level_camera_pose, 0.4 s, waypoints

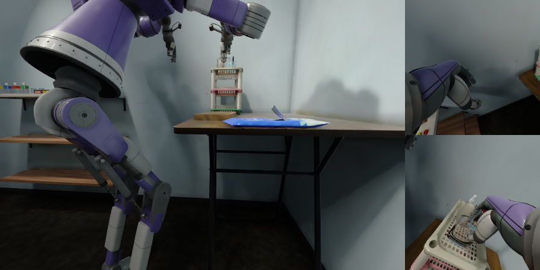R 121 -259 1103, 3 94 34, 9 -34 94, 26, tips 15 24 124, 24 65 125, 6 64 125, -10 43 56. L -195 -295 1249, 0 100 0, -2 0 -100, 43, tips 15 -18 124, 24 -75 125, 6 -76 125, -10 -40 66. Base. Camera 806, 0 16 99, 100 0 0
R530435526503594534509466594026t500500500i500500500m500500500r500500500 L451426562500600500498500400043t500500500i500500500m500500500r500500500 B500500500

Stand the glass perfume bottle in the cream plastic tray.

R530438526503594534509466594011t501520494i499493498m500490496
